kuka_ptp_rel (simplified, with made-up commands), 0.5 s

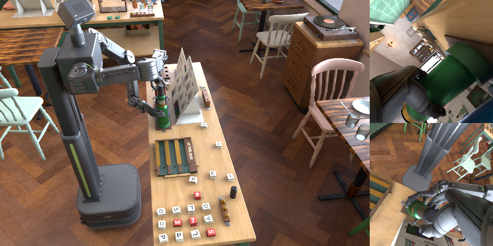R joints 98 6 -108 90 107 -71 -85, 442 51 293, 46 -12 -88, -85 24 -47, 43, tips 13 12 104, 20 67 105, 5 67 105, -8 34 56, -18 33 50. L joints 39 33 -110 89 -85 -58 47, 443 51 110, 100 0 0, 0 100 1, 67, tips 13 -2 105, 17 -84 106, 3 -80 105, -10 -80 102, -24 -80 90. Torso joints 864. Base. Camera 410 -1428 1312, 9 74 -66, 99 -12 -1

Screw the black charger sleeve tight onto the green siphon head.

R: PTP_REL {A1 6.12, A2 -1.22, A3 -6.84, A4 2.99, A5 1.20, A6 0.06, A7 -54.35}
R: GRIP(33.5)
R: SET_thumb({thumb_x -0.1, thumb_y 5.2, thumb_z 0.0})
R: SET_index({index_x -0.1, index_y -4.0, index_z 0.0})
R: SET_middle({middle_x 0.5, middle_y -5.6, middle_z 0.0})
L: PTP_REL {A1 -0.02, A2 -0.05, A3 0.00, A4 -0.13, A5 -0.03, A6 0.00, A7 0.09}
L: GRIP(52.1)
